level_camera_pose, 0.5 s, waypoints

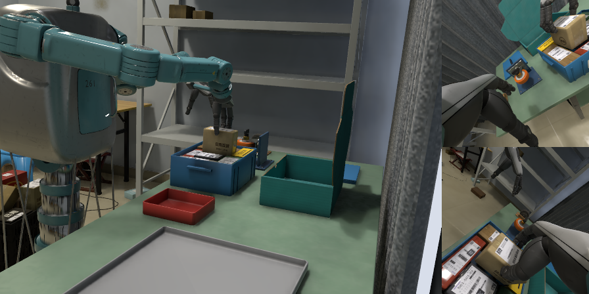R 14 262 1373, -2 100 1, 37 0 93, 52, tips 15 14 124, 21 80 125, 4 81 125. L -59 257 1664, 0 100 0, -98 0 22, 96, tips 15 12 123, 21 -106 124, 4 -106 125. Base. Camera 1229, 1 23 97, 100 -5 0
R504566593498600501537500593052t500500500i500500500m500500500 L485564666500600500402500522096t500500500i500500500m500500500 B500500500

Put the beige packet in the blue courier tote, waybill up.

R502570594501600499537501593037t501513498i500491499m500495499
